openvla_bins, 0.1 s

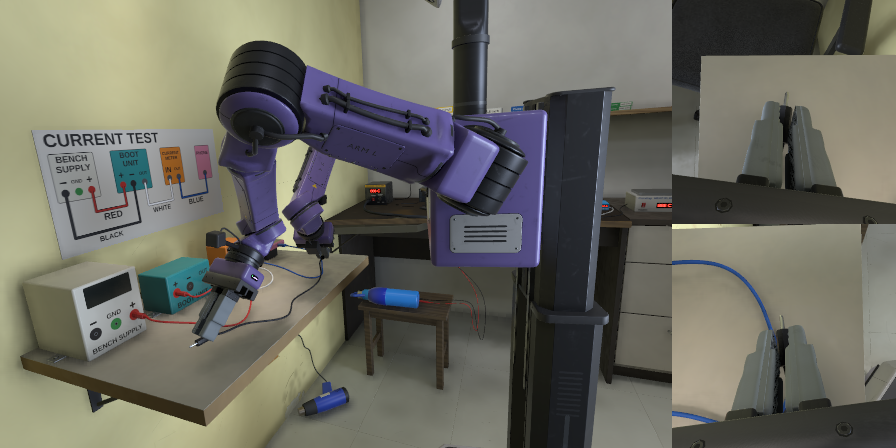R -36 77 1029, 19 51 84, 98 -3 -20, 10. L -219 179 633, -37 84 -40, -81 -7 59, 10. Base. Camera 360, -7 -97 -22

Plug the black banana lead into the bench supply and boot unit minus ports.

114 125 118 127 109 124 0 119 123 127 130 147 132 0 128 128 128
